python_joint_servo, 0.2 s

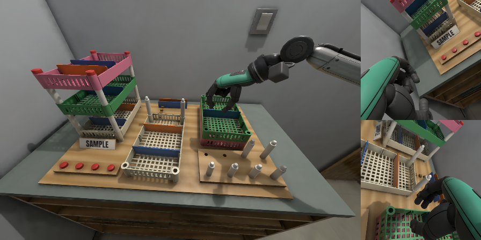R joints 103 71 -80 115 105 -61 -10, 479 -178 1067, 6 9 -99, 60 79 11, 28, tips 15 25 124, 24 68 125, 6 69 125, -10 41 66, -21 39 59. L joints 120 134 -68 132 111 -92 -6, 227 445 1111, 0 0 -100, -99 15 0, 19, tips 17 -23 107, 17 -71 107, 7 -44 74, -10 -40 66, -21 -39 60. Torso joints 236. Base. Camera 147 -9 1297, 76 -9 -64, -10 -99 1
right.servo_j([1.803, 1.245, -1.396, 1.999, 1.834, -1.057, -0.170])
right.gripper.move(0.028)
right.move_thumb(0.015, 0.025, 0.124)
right.move_index(0.024, 0.068, 0.125)
right.move_middle(0.006, 0.069, 0.125)
right.move_ring(-0.010, 0.041, 0.066)
right.move_little(-0.021, 0.039, 0.059)
left.servo_j([2.095, 2.338, -1.179, 2.308, 1.930, -1.608, -0.109])
left.gripper.move(0.019)
left.move_thumb(0.017, -0.023, 0.107)
left.move_index(0.017, -0.071, 0.107)
left.move_middle(0.007, -0.044, 0.074)
left.move_ring(-0.010, -0.040, 0.066)
left.move_little(-0.021, -0.039, 0.060)
torso.move(0.236)
base.move(0.000, 0.000, 0.000)

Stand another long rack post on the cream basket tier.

right.servo_j([1.770, 1.450, -1.385, 2.141, 1.855, -1.049, -0.198])
right.move_index(0.024, 0.069, 0.125)
right.move_little(-0.021, 0.040, 0.059)
left.servo_j([2.096, 2.338, -1.178, 2.309, 1.930, -1.609, -0.109])
left.move_index(0.017, -0.071, 0.108)
left.move_middle(0.006, -0.044, 0.074)
